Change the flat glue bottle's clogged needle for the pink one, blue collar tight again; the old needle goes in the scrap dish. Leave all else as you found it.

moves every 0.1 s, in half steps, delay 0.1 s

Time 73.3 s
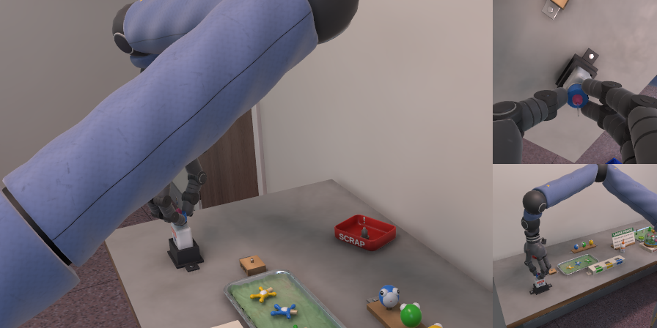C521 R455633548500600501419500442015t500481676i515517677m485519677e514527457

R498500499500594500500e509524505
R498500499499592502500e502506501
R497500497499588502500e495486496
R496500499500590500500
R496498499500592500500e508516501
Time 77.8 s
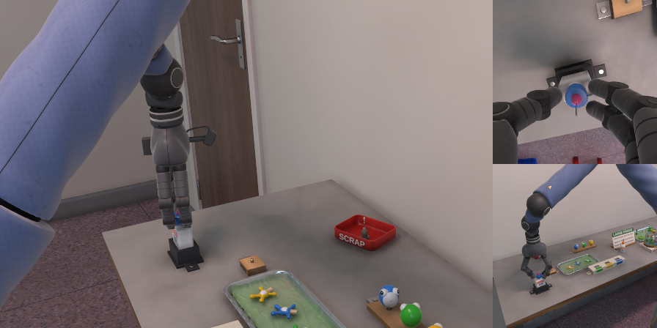C521 R455634548500600500533500406031t500473677i515526678m485526678e486491454

R496498499500412500500e489494502
R496498499501430498500e531524502
R498498499502456501500e542532501
R498498499500484500500
R496498499
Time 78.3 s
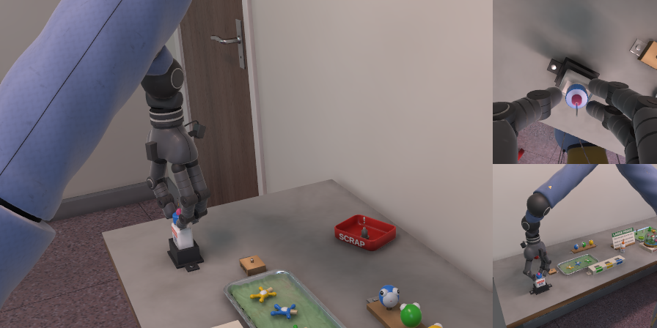C521 R455634548500600500571500430031t500473677i515526678m485526678e488493454

hold
R498498499500500500500t500501500i500499500m500499500
R500498500500504500500t500505500i500495500m500495500e515514501
R497496501500510500500e522522503
R497496503500514500500t500505500i500495500m500495500e528530505
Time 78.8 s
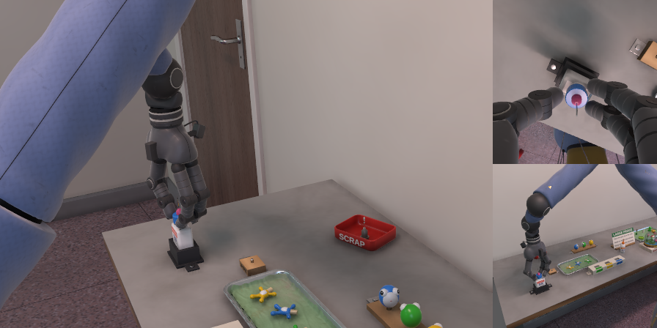C521 R455634548500600500569500427024t500476677i515522678m485522678e491495455

R497496501500520500500t500505500i500495500m500495500
R498498499500526500500t500505500i500494500m500495500
R497498501500532500500t500505498i500496498m500496498
R497498501500546500500t500514494i500490496m500490496
R498498499498562499500t500522490i500483493m500483493
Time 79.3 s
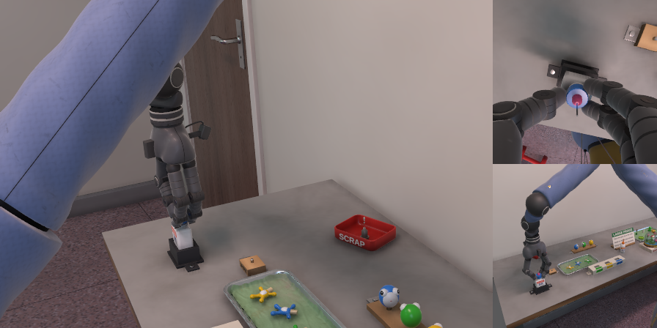C521 R455634549500600500544501410018t500480677i515519678m485520678e496500455

R498498499498576499500t500523489i500482493m500482493
R498498499500586500500i500481493m500481493
R501498498500592500500t500522490e527530503
R501498498500594500500
R498498499500596500500
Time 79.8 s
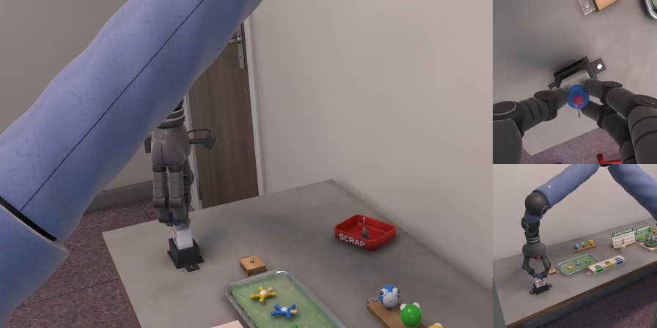C521 R455634549500600501464500407015t500481676i515519678m485519678e502507455

R499500497498596499500e520528504
R499498497498594499500
R496498499500594500500
R498498499500594500500e512518502
R499498497500590500500e504506501
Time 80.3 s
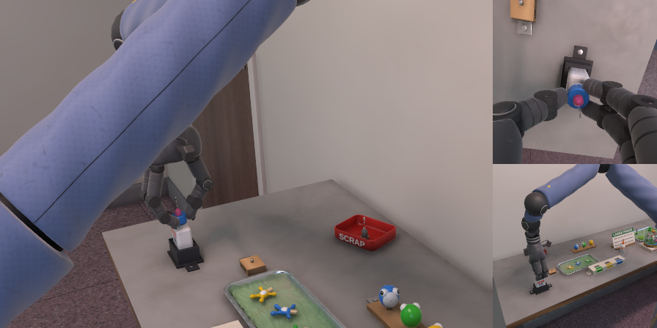C521 R456634548500600500404500472015t500481676i515519678m485519678e507514456

R497498497500584500500
R496498499499586502500e516524503
R498498499499592502500
R498498499498594499500
R497498497498596499500e513526506
